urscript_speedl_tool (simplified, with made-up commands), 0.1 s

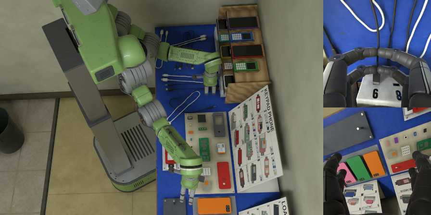R 25 1520 428, 0 100 0, 29 0 96, 126, tips 18 -74 147, 18 74 147, -18 74 147, -18 -74 147. L 141 1701 987, -1 100 -6, -2 6 100, 0, tips 18 7 131, 18 -6 131, -18 -7 131, -18 8 131. Base. Camera 2527, -6 88 46, 100 6 0

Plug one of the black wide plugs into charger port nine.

right: speedl(in_tool([0.000, 0.000, 0.000, 0.00, 0.00, 0.00]), a=5)
right: rq_move(0)
right: set_thumb([0.000, 0.000, 0.000])
right: set_index([0.000, 0.000, 0.000])
right: set_middle([0.000, 0.000, 0.000])
right: set_ring([0.000, 0.000, 0.000])
left: speedl(in_tool([-0.019, -0.003, -0.019, -0.05, 0.20, -0.01]), a=5)
left: rq_move(255)
left: set_thumb([0.000, 0.000, 0.000])
left: set_index([0.000, 0.000, 0.000])
left: set_middle([0.000, 0.000, 0.000])
left: set_ring([0.000, 0.000, 0.000])
set_base([0.000, 0.000, 0.00])
